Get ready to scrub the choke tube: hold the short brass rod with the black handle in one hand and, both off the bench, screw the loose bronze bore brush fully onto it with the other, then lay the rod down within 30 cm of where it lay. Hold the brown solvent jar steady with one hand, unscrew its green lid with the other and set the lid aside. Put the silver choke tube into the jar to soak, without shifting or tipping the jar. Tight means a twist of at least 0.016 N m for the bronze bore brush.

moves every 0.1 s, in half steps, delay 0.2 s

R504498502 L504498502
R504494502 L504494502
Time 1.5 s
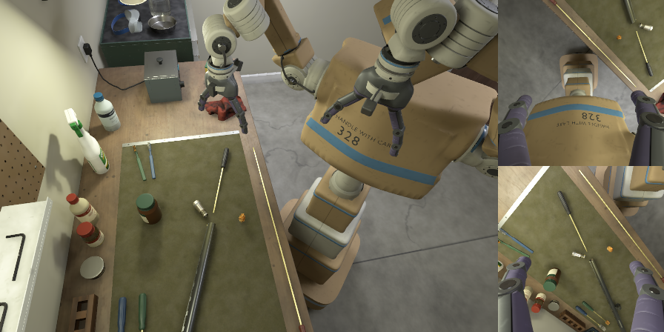C554 R488641396500600500583500445126t500426646i500574647e504572450 L560605352500600500417500556126t500575646i500426647e625569357

R504482500e506482498 L504484500e496490494
R504468500e510464499 L506472500e497474492
R504458500e510454499 L506458500e495464492
R504450502e514450497 L506448502e489466493
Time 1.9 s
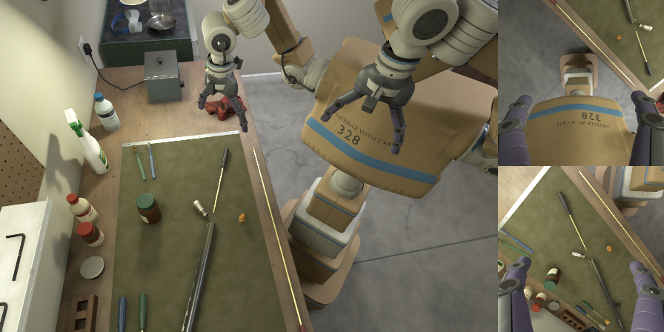C554 R488638396500600500583500445126t500426646i500574647e505568450 L560601352500600500417500555126t500575646i500426647e624566356

R504446502e514448497 L504446502e488468493
R504452502e508454497 L504454502e490466495
R502456500e504456498 L504458502e494464496
R502458502e500460498 L504460502e496464496
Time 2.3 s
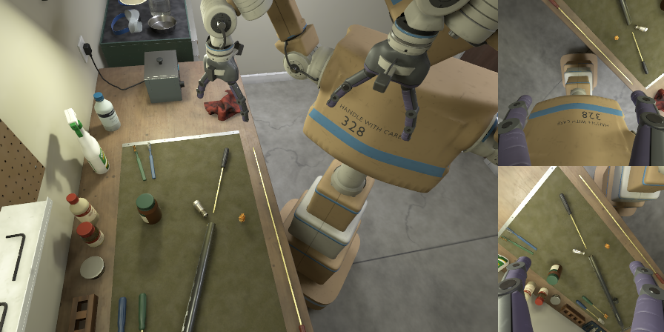C554 R488627397500600500583500445126t500426646i500574647e508557450 L560591352500600500417500555126t500575646i500426647e623558355

R504456500e500460498 L504458500e494464496
R504458500e498460498 L504458500e494464496
R504458502e498460498 L504460502e494464494
R504452502e500458498 L504456502e494462494
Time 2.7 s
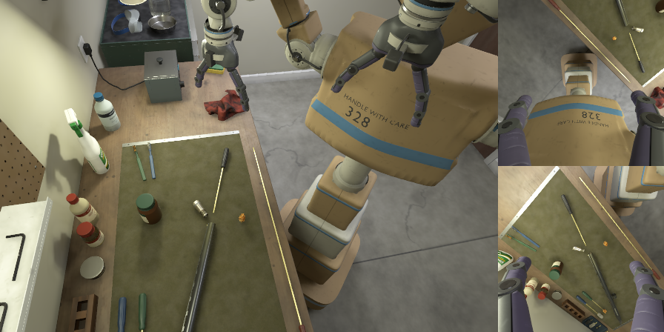C554 R488618397500600500583500445126t500426646i500574647e508548450 L560582352500600500417500555126t500575646i500426647e623549354

R504454500e498458496 L506456500e494462496
R504458500e498460496 L506458500e494464494
R504464502e494462498 L506464502e496462494
R504474502e490470501 L504476502e500464496
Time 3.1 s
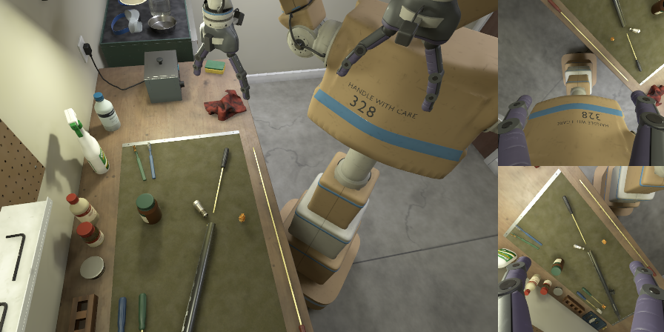C554 R488609397500600500583500445126t500426646i500574647e508539450 L560573352500600500417500555126t500575646i500426647e623540353

L504490502e498484496
hold
hold
R506494500 L506496500
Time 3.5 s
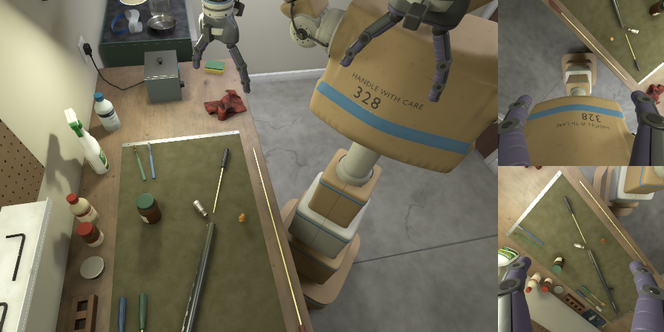C554 R488606397500600500583500445126t500426646i500574647e507535450 L560570352500600500417500555126t500575646i500426647e623535353

hold
hold
R502496502
R498496506496502498500
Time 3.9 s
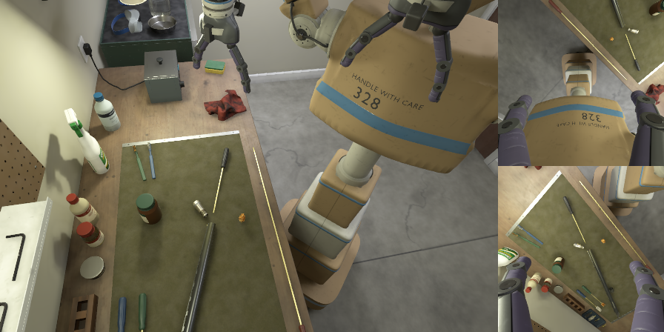C554 R488606396500600500583500445126t500426646i500574647e507535450 L560570352500600500417500555126t500575646i500426647e623535353

R493496511492506497500
R489496517488508495500
R487498519484508493500e489520545
R483500521479510491500e488526555
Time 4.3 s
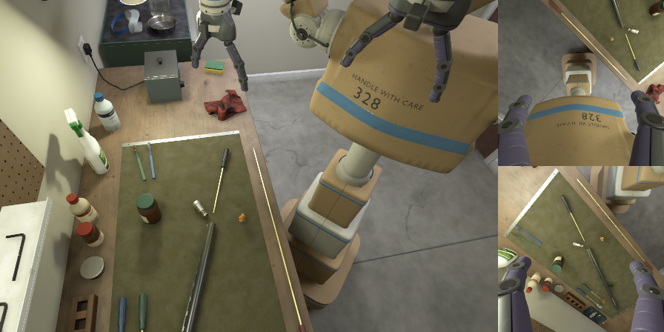C554 R486606398503600494581495442126t500426646i500574647e505537455 L560570352500600500417500555126t500575646i500426647e623535353

R483504521477510487500e482538559
R485510519473510486500e476550564
R487516515469508482500e474562568
R492522507466506478500e470576566
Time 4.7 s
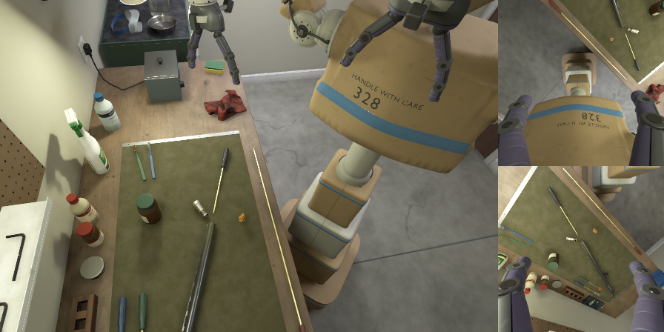C554 R482608402511597476575476438126t500426646i500574647e502545469 L560570352500600500417500555126t500575646i500426647e623535353

R502528496466504476500e465588554
R511534479462498474500e461602547
R523534460460492475500e458610529
R538530443462486472500
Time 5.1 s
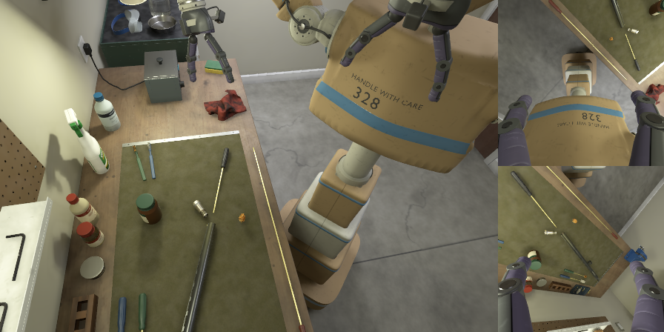C554 R481614400527583451567447448126t500426646i500574647e494565482 L560570352500600500417500555126t500575646i500426647e623535353

R553524426464480472500e451612481
R566524413466474474500e447610457
R565540418479476479500e454594443
R554572434497484486500e466566440
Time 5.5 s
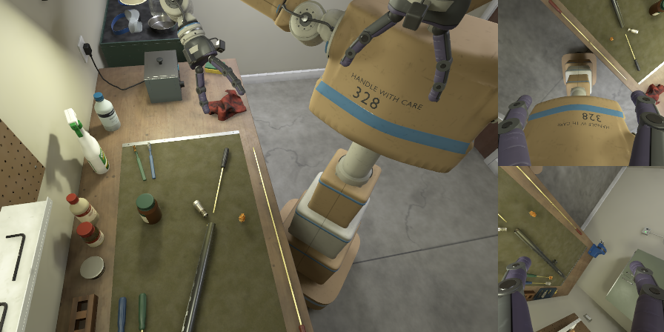C554 R492620384551559437559423475126t500426646i500574647e483590478 L560570352500600500417500555126t500575646i500426647e623535352

R543602457511490491500e474548444
R538616475522490499500e478536441
R541622489528490504500e482528441
R540616499529488508500e484520441
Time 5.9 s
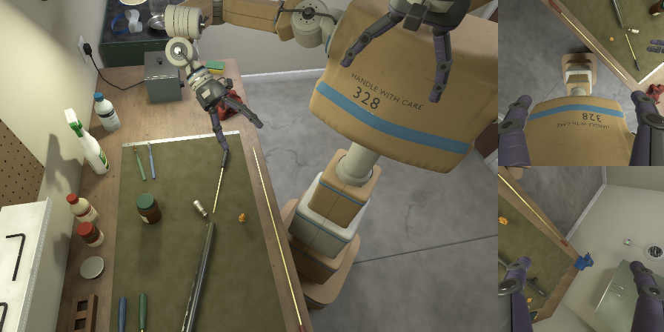C554 R502641373562558447555420477126t500426646i500574647e477602465 L560570352500600500417500555126t500575646i500426647e624535353

R541614511529484512500e484514437
R536614524531480518500e488506435
R524602534532478524500e492500436
R515594543530478526500e492496436
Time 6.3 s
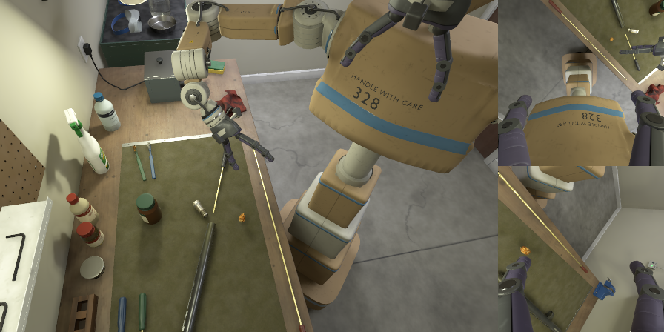C554 R510667376562572469565431468126t500426646i500574647e474605451 L560570352500600500417500555126t500575646i500426647e623535353

R501584550528478528500e496490444
R486572557528476530500e498486444
R474562560528476530500e500484444
R464548558526478530500e503478450
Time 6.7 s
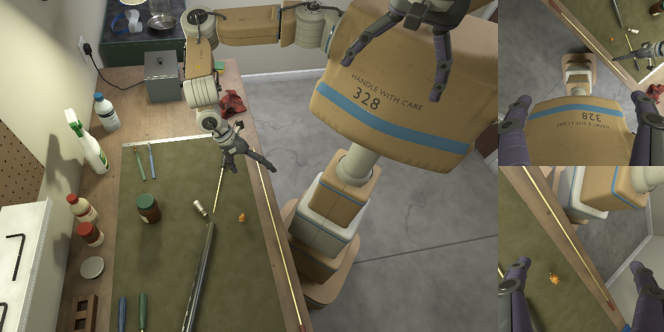C554 R509687387548587496582453469126t500426646i500574647e473603439 L560570352500600500417500555126t500575646i500426647e623535353

R454538559524478530500e503480456
R450526555522480529500e503482460
R447516552520482529500e504480464
R451506543516486525500e502480472
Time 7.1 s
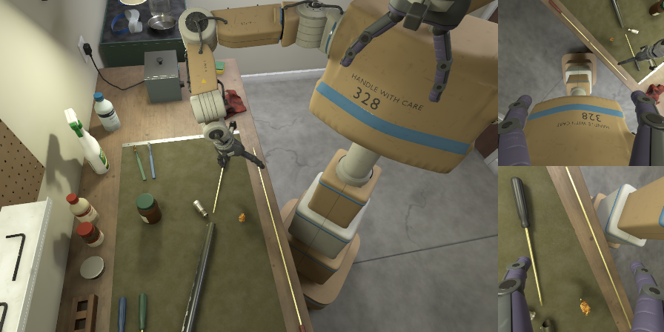C554 R498697400528594519595477477126t500426646i500574647e473599430 L560570352500600500417500555126t500575646i500426647e623535353

R456502537513488521500e502482476
R462498531513488517500e504484474
R469496522511490515500e503490478
R479496515507494512500e503494486
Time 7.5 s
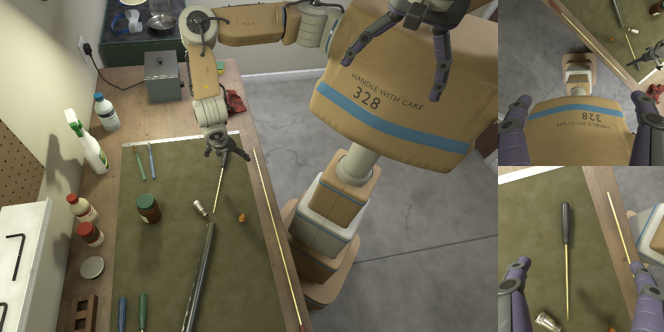C554 R487698409510595531599494485126t500426646i500574647e474595425 L560570352500600500417500555126t500575646i500426647e623535353

R491496509
R498496504
hold
hold
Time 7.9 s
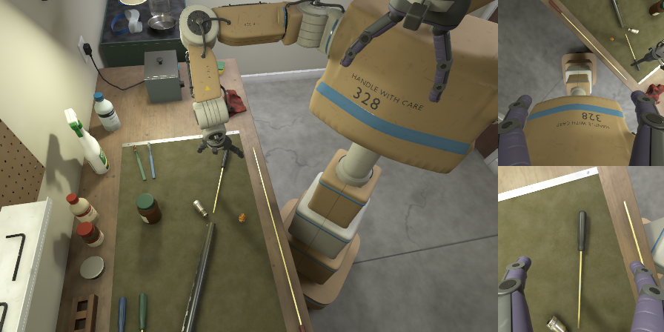C554 R484698411505594534599500487126t500426646i500574647e475594424 L560570352500600500417500555126t500575646i500426647e623535353

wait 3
R506494502
R508494501
hold
hold
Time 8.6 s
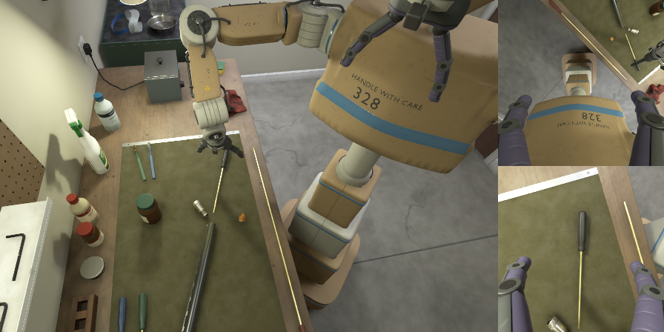C554 R484698411505594534599500487126t500426646i500574647e475594424 L560570352500600500417500555126t500575646i500426647e623535353

R504504504t500503500i500497500 L500510498500494504500t500497500i500504500
R504514506t500512500i500488500 L492524495503486510500t500488500i500512500
R505522510t500512500e498528504 L477546491505472518500t500488500i500512500
R503526512500498502500t500510499i500489499e498532506 L467566488508462526500t500490500i500511500e508498503
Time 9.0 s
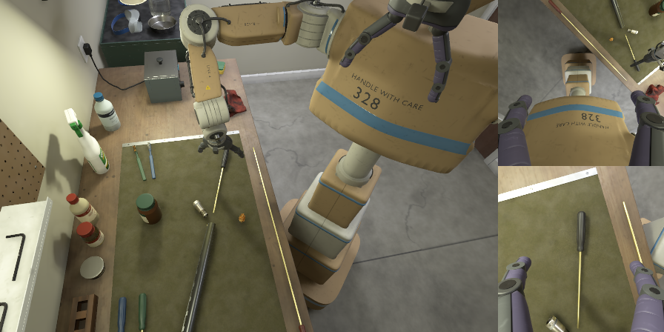C554 R484699411505594534599500487126t500428646i500571647e475595424 L559572352498600500415498553126t500572646i500429647e625534353

R503528512t500507500i500490500e500532506 L457582485512452531500t500493500i500511500e525482518
R505528510t500505500i500489500e500530506 L453594483518446535500t500495500i500511500e529480512
R505528514t500505500i500488500e500528504 L456602475518444537500t500495500i500511500e521492479
R505526512t500506500i500489500 L461606479524442536500t500494500i500511500e510506441
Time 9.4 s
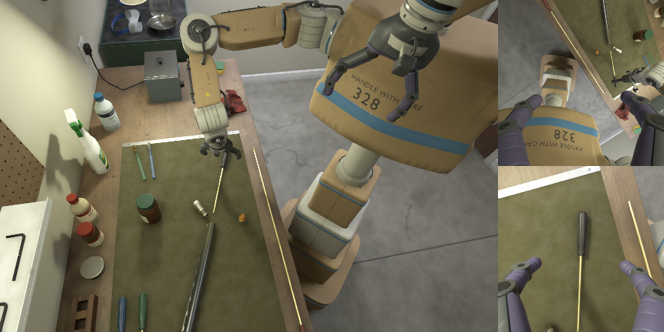C554 R484705413504594534599500488098t500441646i500556647e474602425 L550587349479598505405478523098t500559646i500444647e630531355

R505526508t500507500i500488500 L473612480528442536500t500493500i500511500e506518407
R505528510t500508500i500488500e503532508 L485618483532444536500t500492500i500511500e499538386
R505528512t500508500i500488500 L499620488536448536500t500492500i500512500e493552386
R503528514500498500500t500508500i500488500 L512622493538452536500t500492500i500512500e483566397
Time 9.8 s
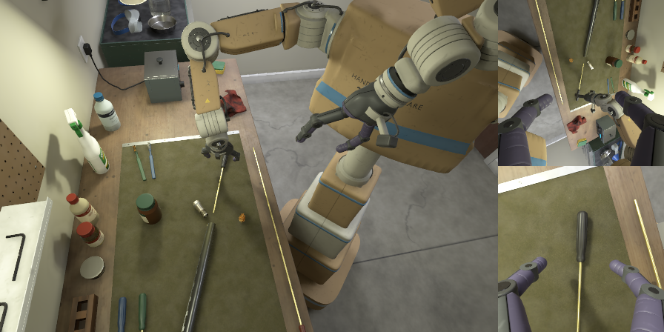C554 R485712415504594534599500488077t500449646i500542647e475607426 L540611345452587509414455477077t500551646i500457647e632535337

R503524512t500508500i500494500 L522618497542456533500t500492500i500505500e483594387
R505520510t500508500i500495500e504522504 L524616498546458533500t500492500i500505500e489642364
R504514506t500512500i500496500e502520506 L524616498550462531500t500489500e503688364
R504510506t500512500e502516504 L524620496552466531500t500498500i500506499e522720384
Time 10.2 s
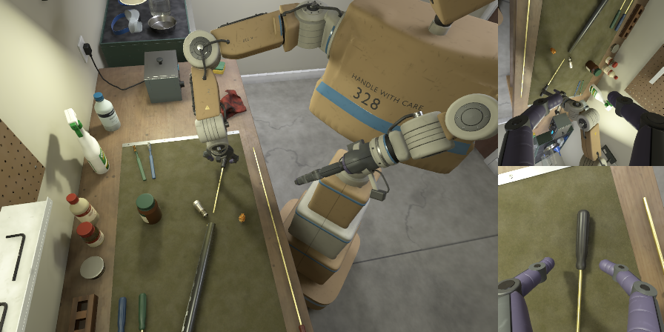C554 R485719418504594534599500489055t500459646i500531647e476612427 L542638343428568512442450435056t500541646i500468647e629556311

R504508506t500507499i500488497 L526622494554470531500t500488497i500519494
R502508506t500504500i500499500 L526620494554472529500t500496499i500504499
R503508508 L524610494550476529500t500487498i500511497e578722505
R503508508 L520594495544482525500t500501501i500490503e580682533
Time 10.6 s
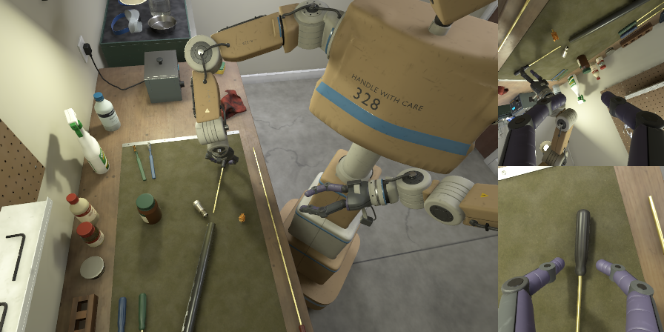C554 R485722419504594534599500489036t500471646i500523646e476615428 L546664342413546515470474408033t500530645i500480644e638605294

R502508506 L516564495531488520500e562622536
R502508504 L512538495519494513500e540572529
L504518498509498507500
L502504500
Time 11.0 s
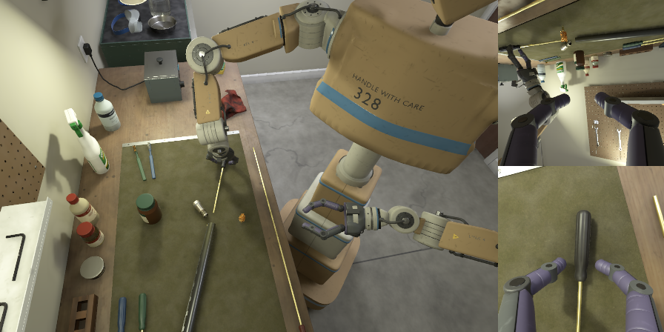C554 R485724420504594534599500489038t500473646i500527647e476616428 L549681341405528515484498401038t500529646i500474646e652633301

hold
hold
hold
R504496500
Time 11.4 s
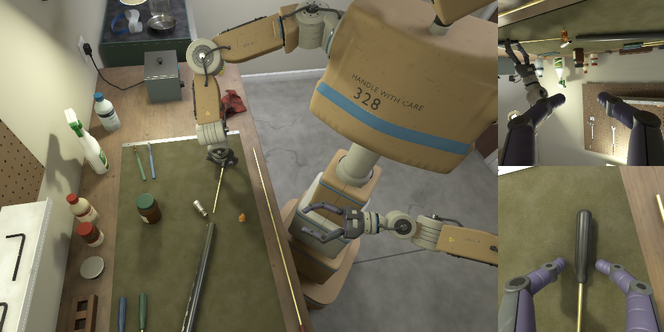C554 R485725420504594534599500489038t500473646i500527647e476616428 L549683341404526515485500401041t500530646i500472647e653635301

L504494500
hold
L504494502
hold
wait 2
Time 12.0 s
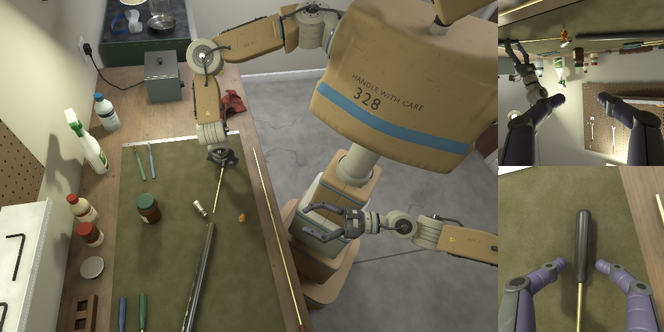C554 R485725420504594534599500489038t500473646i500527647e476616428 L549682341404525515485500401041t500530646i500472647e653635301

Rt500505500i500495500
hold
Rt500506500i500495500
Rt500506500i500495500
Rt500505500i500495500
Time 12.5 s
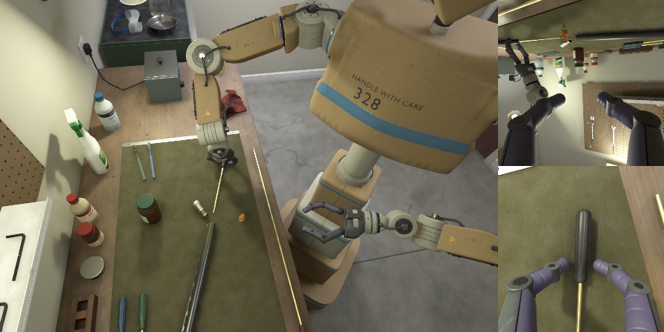C554 R485725420504594534599500489028t500478646i500522647e476616428 L549682341404525515485500401041t500530646i500472647e653635301

Rt500506500i500495500
Rt500505500i500494500
Rt500505500i500495500
Rt500504498i500493497
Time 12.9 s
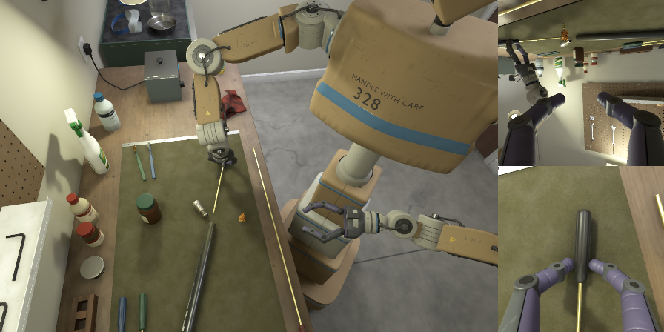C554 R485725420504594534599500489017t500484646i500517647e476616428 L549682341404525515485500401041t500530646i500472647e653635301

Rt500515493i500477489
Rt500525486i500464478
Rt500529484i500460475
R504490502t500528484
